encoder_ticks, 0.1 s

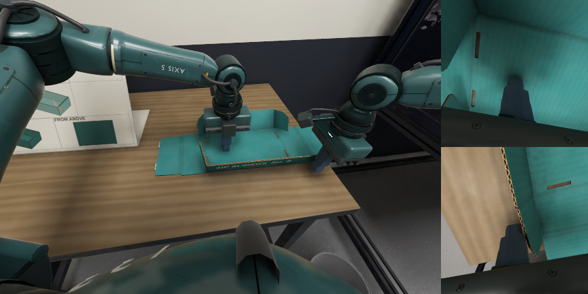R joints 118 46 -122 113 107 -70 -46, 413 -188 830, -1 6 -100, 97 26 0, 0. L joints 106 19 -111 92 -75 74 -97, 464 48 815, 0 0 -100, 25 -97 0, 0. Torso joints 248. Base. Head 8 46. Camera 108 12 1178, 69 10 -71, 14 -99 0
3394,2568,656,3339,3260,1251,1527,0,3257,2259,780,3095,1198,2889,944,0,248,0,0,2048,2142,2568

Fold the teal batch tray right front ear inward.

3347,2519,685,3218,3288,1245,1461,0,3248,2257,774,3094,1192,2881,945,0,248,0,0,2048,2142,2568
